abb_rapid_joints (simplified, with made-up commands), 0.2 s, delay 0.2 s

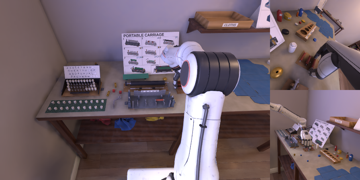R joints 5 27 92 -63 76 83, 655 -179 22, 0 0 -100, 2 -100 0, 33, tips 21 29 177, 21 106 178, 9 62 101, -14 58 90, -31 56 81. Torso joints 409. Base. Camera 23 154 628, 71 -2 -71, -2 -100 0
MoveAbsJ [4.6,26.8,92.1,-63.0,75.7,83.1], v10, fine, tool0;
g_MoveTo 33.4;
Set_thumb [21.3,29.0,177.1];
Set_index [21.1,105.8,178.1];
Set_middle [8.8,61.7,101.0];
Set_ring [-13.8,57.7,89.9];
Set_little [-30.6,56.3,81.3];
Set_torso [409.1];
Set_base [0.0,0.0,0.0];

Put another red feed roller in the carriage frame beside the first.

MoveAbsJ [4.6,26.6,91.9,-63.0,76.0,82.8], v20, fine, tool0;
g_MoveTo 17.6;
Set_thumb [21.3,32.5,176.5];
Set_index [21.2,103.9,177.8];
Set_middle [8.7,61.7,100.5];
Set_ring [-14.3,57.6,89.1];
Set_little [-30.2,56.2,80.7];
Set_base [-0.1,-0.1,0.0];
